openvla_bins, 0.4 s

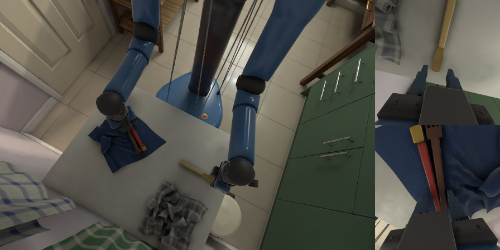R -251 3 732, -8 30 95, -85 48 -22, 45. L 116 214 675, -13 38 91, 44 -81 40, 44. Base. Camera 1521, 8 -30 -95

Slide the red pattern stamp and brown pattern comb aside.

127 130 133 128 128 128 122 128 125 123 128 128 128 119 128 128 128
